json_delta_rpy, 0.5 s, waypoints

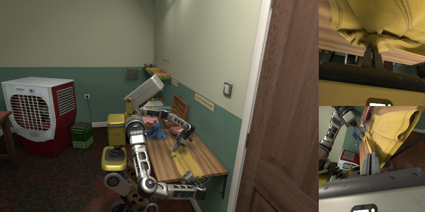R 366 -273 792, 3 98 -17, 63 -16 -76, 2. L 350 8 798, -56 -1 -83, 2 -100 0, 5. Base. Camera -30 -1246 1570, 19 93 -31, 98 -19 3

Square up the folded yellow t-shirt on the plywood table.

{"right": {"position": {"x": 14.5, "y": 0.2, "z": -13.4}, "rotation": {"roll": 0.1, "pitch": 16.6, "yaw": -3.6}, "grip": 0.00}, "left": {"position": {"x": 12.2, "y": 0.8, "z": -13.4}, "rotation": {"roll": 0.3, "pitch": 4.9, "yaw": 0.0}, "grip": 0.00}, "base": {"forward": 0.3, "left": -0.1, "turn_left": 0.0}}
